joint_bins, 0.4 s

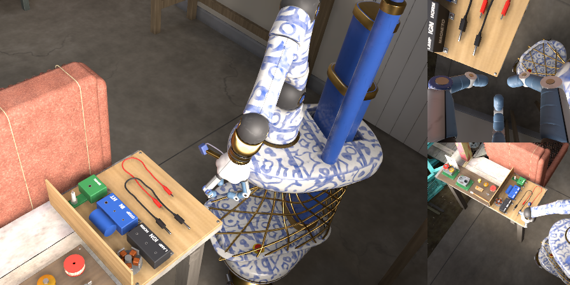R joints -35 11 14 122 -18 46 -138, 345 247 835, 17 -8 -98, -93 -33 -13, 36, tips 0 -28 133, 22 12 133, -22 12 133. Torso joints 390. Camera 704 959 1787, -29 -66 -70, -95 30 11

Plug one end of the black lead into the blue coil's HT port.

158 153 123 110 187 114 133 49 128 130 128 127 128 128 129 128 128 128
